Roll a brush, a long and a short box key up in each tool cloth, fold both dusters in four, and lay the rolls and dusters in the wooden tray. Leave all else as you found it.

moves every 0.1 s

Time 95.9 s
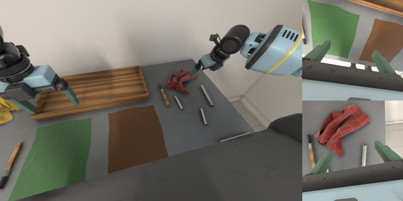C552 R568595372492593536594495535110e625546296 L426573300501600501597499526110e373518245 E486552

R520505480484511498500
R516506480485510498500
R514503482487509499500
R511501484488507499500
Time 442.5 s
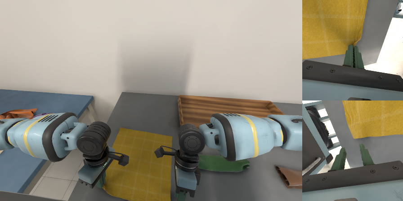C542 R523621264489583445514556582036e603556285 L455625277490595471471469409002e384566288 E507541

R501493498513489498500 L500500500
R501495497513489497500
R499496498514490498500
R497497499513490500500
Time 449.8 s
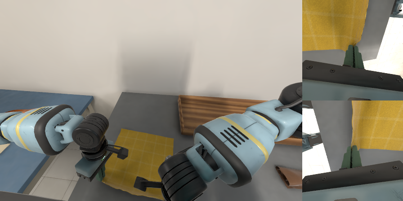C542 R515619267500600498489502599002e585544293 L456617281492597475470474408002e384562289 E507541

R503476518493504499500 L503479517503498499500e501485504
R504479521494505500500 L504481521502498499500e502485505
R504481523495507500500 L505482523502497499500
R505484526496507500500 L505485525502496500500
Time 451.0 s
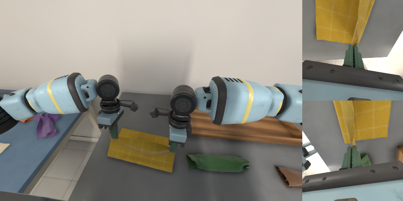C542 R522608303495597477518523596002e596541289 L462607316496597474485474405002e394555297 E507541

R505513528496506501500 L505514526499496501500
R505516526497506501500e494510503 L505516525498496501500
R504519524497506501500 L505519524498496500500
R504522521497507500500 L504522520498496500500
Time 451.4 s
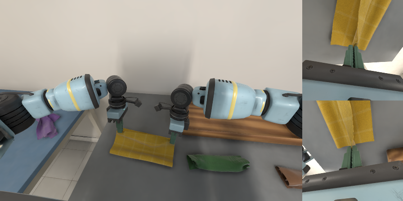C542 R524616314492596472526529592002e594546290 L464615326497596471491471405002e401559300 E507541

R504524518498507500500 L503524517498496500500e513508505
R502521514499505501500 L503520513499497500500
R501515509499503501500 L502515509
R501507505500502500500 L501508504500499500500
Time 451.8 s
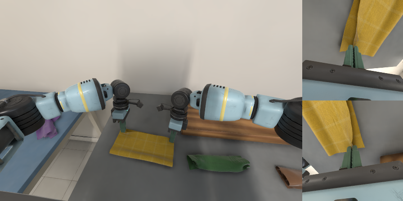C542 R525624319489595471532531589002e591552290 L465622331498595469494469405002e406562302 E507541

hold
hold
hold
R500502500499500500500 L501502501499500500500
R500504500498500501500 L501505501498500500500
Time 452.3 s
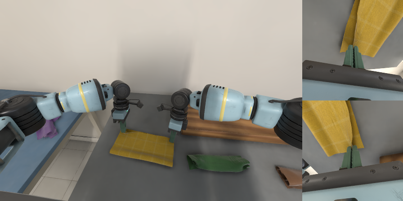C542 R525624319489595471533531589002e591553291 L465623332499595468495468405002e406562302 E507541

R500505500497500501500 L502506500498500501500
R500504500 L502505500498500501500
R500503500499500500500 L501503500
hold
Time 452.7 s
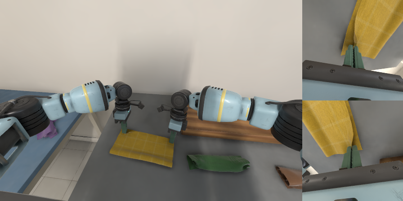C542 R525626319489594468532534588002e590555291 L466625332498594466495466406002e408564303 E507541

hold
hold
R499500500500500500514 L500501500500499500514
hold
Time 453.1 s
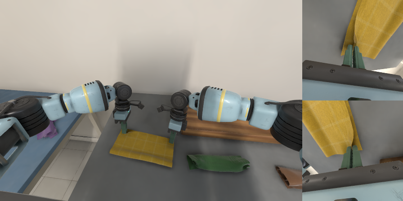C542 R525626319489594468532534588010e590555291 L466625332498594466495466406012e408564303 E507541

R500500500 L500500500
hold
hold
hold
R501497502501500500500 L500497503501501500500
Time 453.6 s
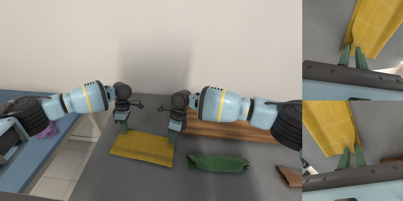C542 R525626319489594468532534588016e590555291 L466625332498594466495466406016e408564302 E507541

R501494505503500499500 L500494506503501499500
R502490507505500499500 L501490508505500499500
R503488508506500498500e502486500 L500488510506500500500
R503489508505501498500 L500489509505500500500
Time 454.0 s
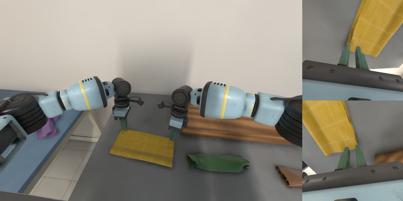C542 R526621322491596475533527591016e591551291 L466620336498596473495473404016e407561303 E507541

R501493506503501499500 L500492506504500499500
R501497503502500499500 L500497503
hold
R500500500500500500500
hold
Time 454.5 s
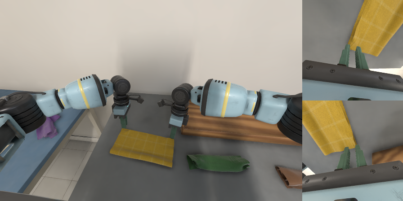C542 R526620324491597477534524591016e591549291 L466619337499597476494476403016e407560303 E507541

R501500500 L500500500500500500522
R503498499501499500500 L499499499501496501500
R506495497502498499500 L499498499502492501500
R510491496503496499500 L498496498504487501500
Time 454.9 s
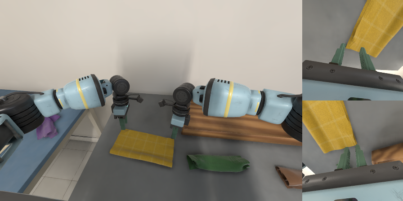C542 R528619323493598479532522592016e593548290 L466618337500597478503478403038e406560302 E507541

R513488495504495499500 L497495497505484501500
R515487495505495499500 L496495497505482501500
R515488494505495498500 L496495497505482501500e487494495
R514488495505495498500 L497496497505482501500
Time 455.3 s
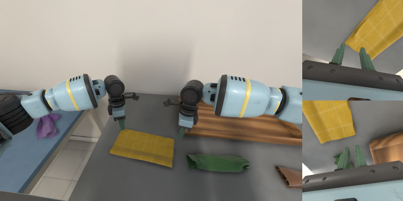C542 R534613320496599486525514596016e599544287 L464616335503599486529486405038e400559300 E507541

R514488494504495499500 L497496496505482501500
R516489493504495499500e516488490 L496497495504482502500
R519491493504496499500 L496498494503482502500
R521492492503497499500 L496499493502482501500
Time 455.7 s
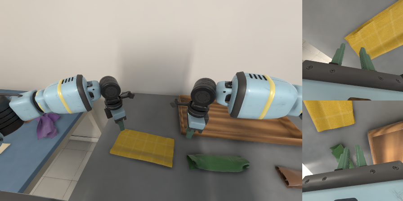C542 R542609318498600492519508598016e607539283 L462615333504600493555492417038e396558298 E507541

R522493490501498499500 L497501492501481501500
R523493490501498499500 L497501491501481502500
R524494490502498500500 L497502490501482502500
R524495489502498500500 L497503490501482502500
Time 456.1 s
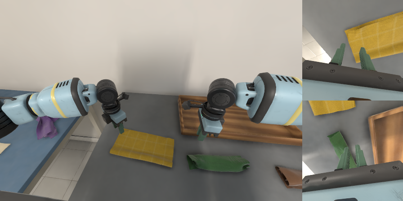C542 R552606313499600495516505599016e616538276 L461616329503600496576495435038e392558296 E507541

R523495489502498500500e520495481 L497503490501481501500
R523495490502498499500 L497503490501481501500
R523494490 L497503490501482502500e495499497
R524494490501498499500 L497502490501482502500e495498497
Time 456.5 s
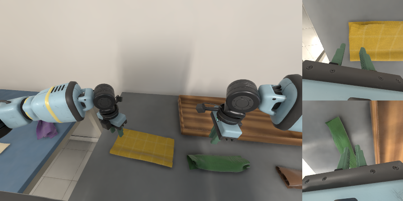C542 R563603309500600497513503599016e625536268 L460617324501600498591498459038e390559294 E507541

R524495490502498500500 L497502490501482502500e495500497
R519496491 L497503491501485501500e496501497
R513497494501499500500 L498502494501489501500
R506498498
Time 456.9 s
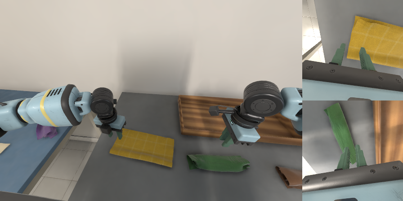C542 R570601305499600500511500599016e631536260 L459618321500600500598500479038e388559292 E507541

R502500500 L499501499
L500500500
hold
hold
L501504502499499498500
